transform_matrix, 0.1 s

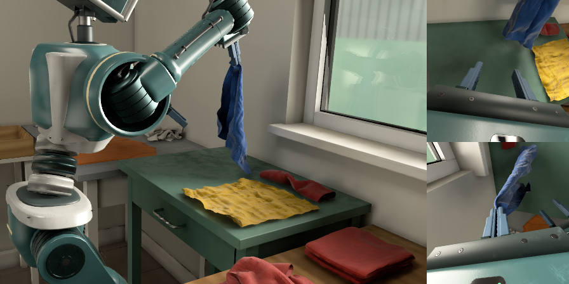R 542 69 1205, 43 20 -88, -89 -10 -45, 2. L 425 195 989, 69 -33 -65, -43 -90 1, 60. Base. Camera -340 -1106 1291, 55 80 -24, 83 -56 4
right matrix: 0.177 -0.887 0.426 0.542 -0.974 -0.097 0.203 0.069 -0.139 -0.451 -0.882 1.205; gripper: 0.002
left matrix: 0.587 -0.430 0.686 0.425 -0.272 -0.903 -0.333 0.195 0.763 0.009 -0.647 0.989; gripper: 0.060
base: 0.000 0.000 0.000

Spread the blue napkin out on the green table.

right matrix: 0.176 -0.888 0.426 0.542 -0.974 -0.096 0.204 0.069 -0.140 -0.451 -0.882 1.205; gripper: 0.000
left matrix: 0.680 -0.323 0.658 0.435 -0.228 -0.946 -0.229 0.178 0.697 0.006 -0.717 0.993
